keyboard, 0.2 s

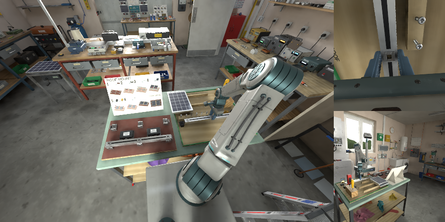R 343 667 518, 0 100 -1, -17 1 99, 30. Base. Camera 737, 0 76 65, 100 0 0

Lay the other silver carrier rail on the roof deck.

> a29 r22 s5 x10
